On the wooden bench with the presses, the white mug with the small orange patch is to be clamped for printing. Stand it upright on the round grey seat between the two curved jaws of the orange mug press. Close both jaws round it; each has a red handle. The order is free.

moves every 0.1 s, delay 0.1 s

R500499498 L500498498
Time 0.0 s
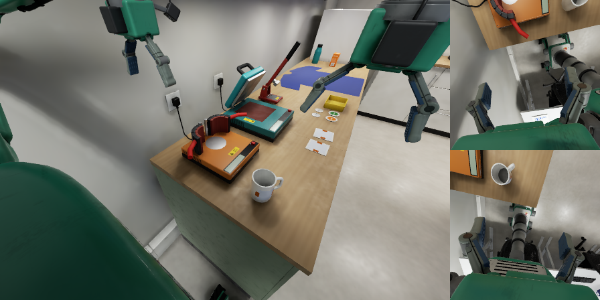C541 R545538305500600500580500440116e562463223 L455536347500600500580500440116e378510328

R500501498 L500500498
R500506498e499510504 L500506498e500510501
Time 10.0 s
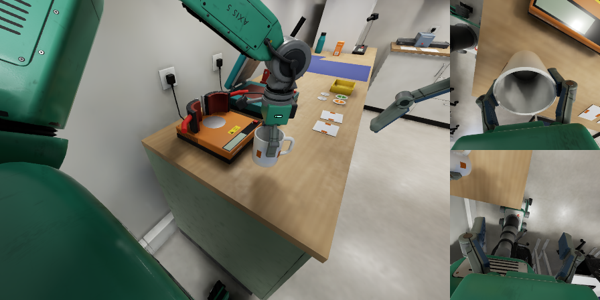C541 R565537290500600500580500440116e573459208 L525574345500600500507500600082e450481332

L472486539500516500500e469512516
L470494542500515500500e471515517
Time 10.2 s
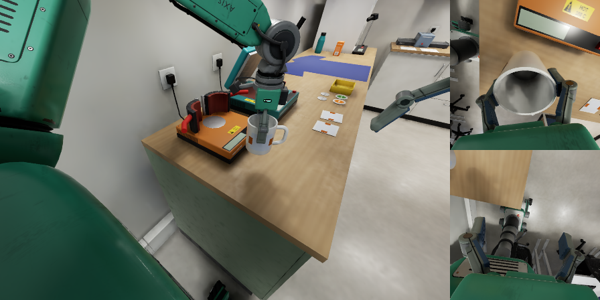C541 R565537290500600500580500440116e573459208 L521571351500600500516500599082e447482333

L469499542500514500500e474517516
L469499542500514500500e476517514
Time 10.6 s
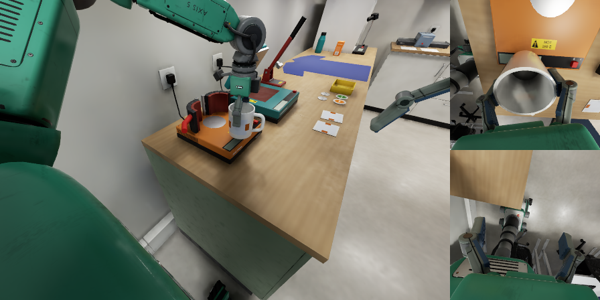C541 R565537290500600500580500440116e573459208 L507571371500600499539500592082e432490341

L470500538501512501500
L471501536501511501500
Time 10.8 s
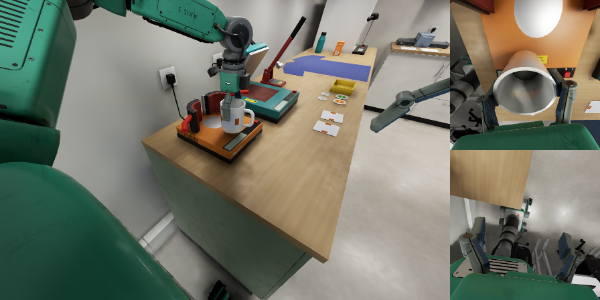C541 R565537290500600500580500440116e573459208 L500572380500600500548500588082e427494343

L472502534501509500500
L473502531500507500500
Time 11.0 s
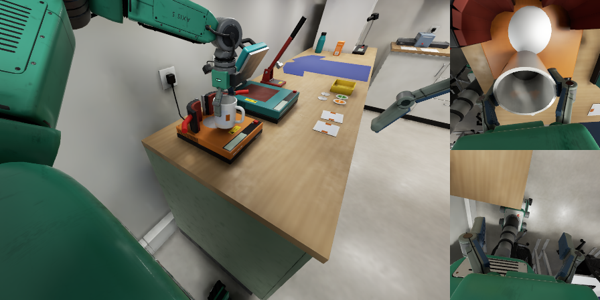C541 R565537290500600500580500440116e573459207 L495573385500600500553500585082e425495343

L477501525500506500500
L483500518501505500500
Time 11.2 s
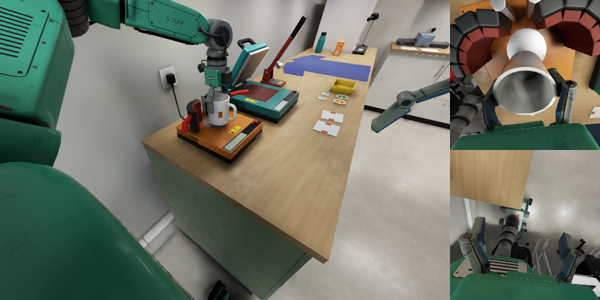C541 R565537289500600500580500440116e574459207 L489574393500600499558501582082e421500345

L491498509
hold
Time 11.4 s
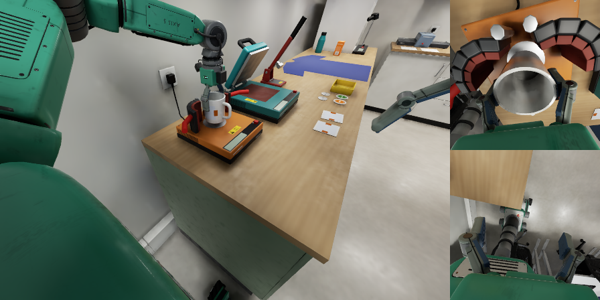C541 R565537289500600500580500440116e574459207 L486574396500600500560500580082e420501346

hold
L501497497500500500500
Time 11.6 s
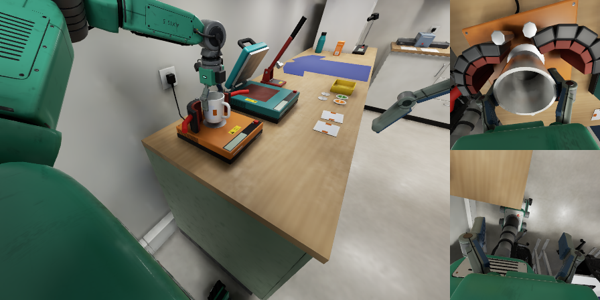C541 R565537289500600500580500440116e574459207 L486574396500600500559500580082e420501346

L501497498
hold
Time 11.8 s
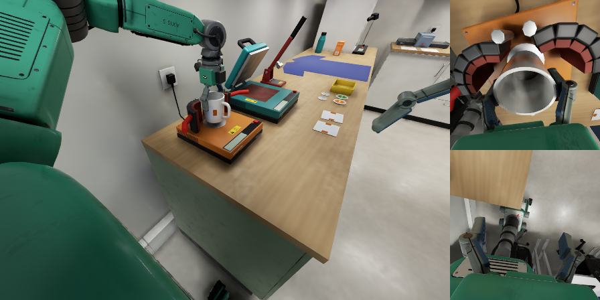C541 R565537289500600500580500440116e574459207 L486574396500600500560500580082e420501346

L500499498
L500504499
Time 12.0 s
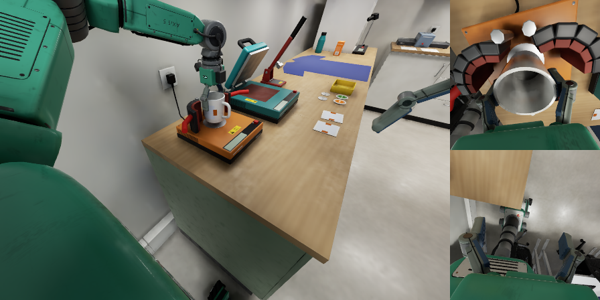C541 R565537289500600500580500440116e574459207 L487574396500600500560500580082e420501346

L500507499
L501508499
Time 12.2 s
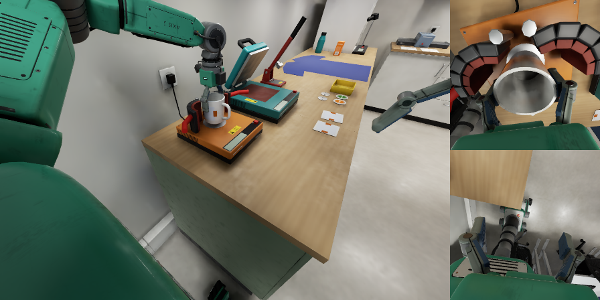C541 R565537289500600500580500440116e574459207 L487577396500600500560500580082e421502346

L500506499500500500517
L500501498
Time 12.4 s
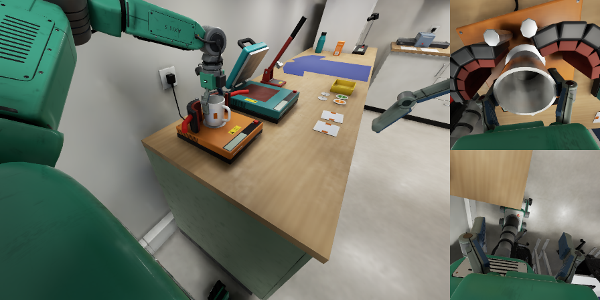C541 R565537289500600500580500440116e574459207 L487578396500600500559500580082e421502347

hold
hold
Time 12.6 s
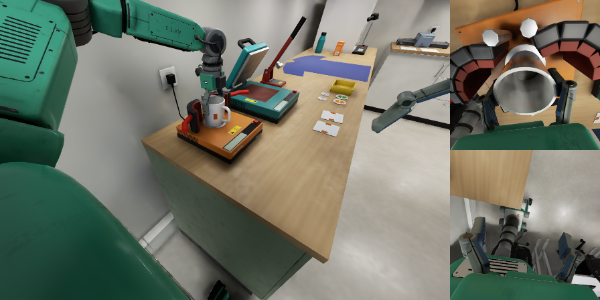C541 R565537289500600500580500440116e574459207 L487579397500600500560500580095e421502347

hold
hold
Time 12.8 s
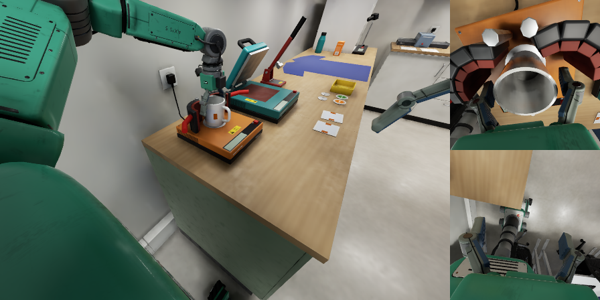C541 R565537289500600500580500440116e574459207 L487579397500600500560500580105e421502347

hold
hold
L500482499
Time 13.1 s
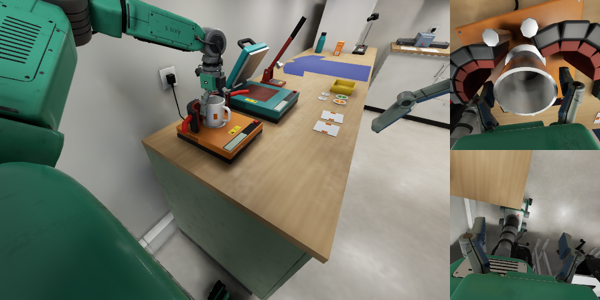C541 R565537289500600500580500440116e574459207 L487579397500600500560500580105e421502347

L501466500500500500488
L505459502501498499500
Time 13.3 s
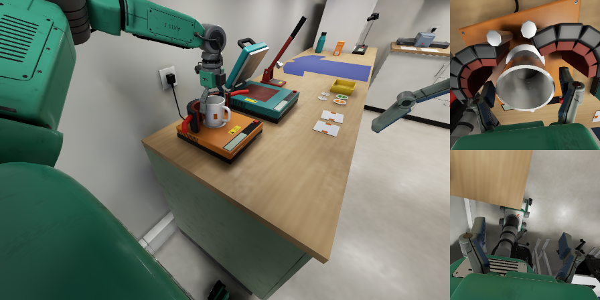C541 R565537289500600500580500440116e574459207 L487572397500600500560500580105e421500346

L511464507502496498460
L524475519504491496460e527494501
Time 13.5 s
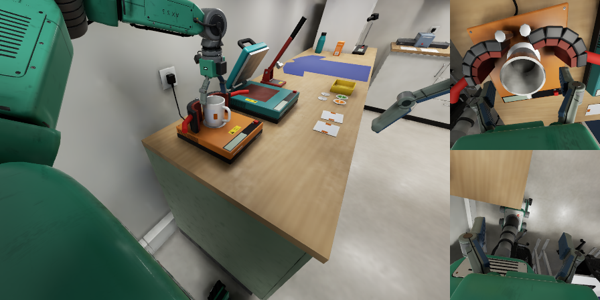C541 R565537289500600500580500440116e574459208 L488566398501600501558499581105e421499345

L536488530506486494460
L542497537508484493478
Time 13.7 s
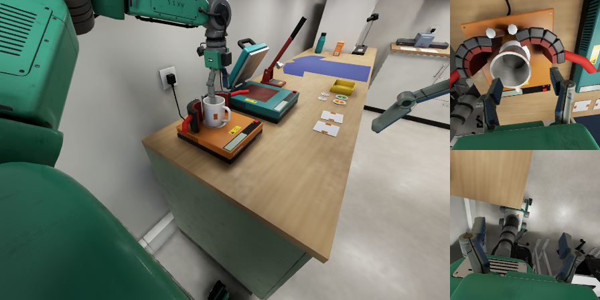C541 R565537289500600500580500440116e574459208 L496562405506600505549493587062e430498346

L543501538509484493500
L542503537510484493500
